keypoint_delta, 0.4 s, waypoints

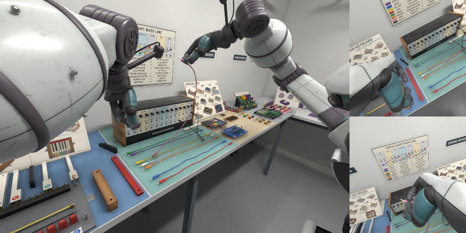R 38 26 630, -67 73 -15, -20 1 98, 0, tips 25 45 133, 27 68 136, 9 56 78. L -115 209 416, 26 96 -6, 58 -21 -79, 8, tips 24 -38 133, 26 -79 135, 8 -54 93. Base. Camera 450, 3 36 93, 100 -7 0

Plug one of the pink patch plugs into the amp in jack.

R553564557505510520511511521t500506498i501494496m500500500 L499500500t500500500i500500500m500500500 B500500500
